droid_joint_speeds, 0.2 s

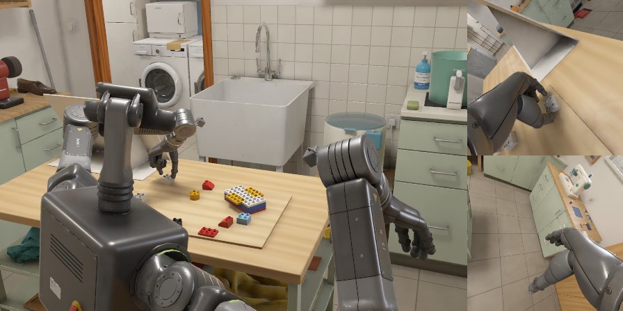R joints 145 89 -78 122 95 -111 42, 330 -406 232, 0 0 -100, 98 -20 0, 96, tips 15 -12 123, 21 106 124, 4 106 125, -13 107 122, -28 104 102. L joints 136 59 -132 85 77 -101 121, 501 525 42, 0 0 -100, 23 -97 0, 25, tips 15 -19 125, 15 -74 125, 6 -44 75, -10 -40 67, -21 -40 59. Torso joints 166. Base. Camera -296 -776 687, 60 71 -36, 76 -65 -3

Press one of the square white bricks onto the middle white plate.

[0.00, 0.00, 0.00, 0.00, 0.00, 0.00, 0.00, 0.00, 0.000, 0.000, 0.000, 0.000, 0.000, 0.000, 0.000, 0.000, 0.000, 0.000, 0.000, 0.000, 0.000, 0.000, 0.000, -0.09, 0.01, 0.00, 0.01, -0.02, 0.06, 0.05, 0.78, 0.001, -0.020, 0.000, 0.001, 0.016, 0.000, 0.000, 0.000, 0.000, 0.000, 0.000, 0.000, 0.000, 0.000, 0.000, 0.000, 0.000, 0.000, 0.00]
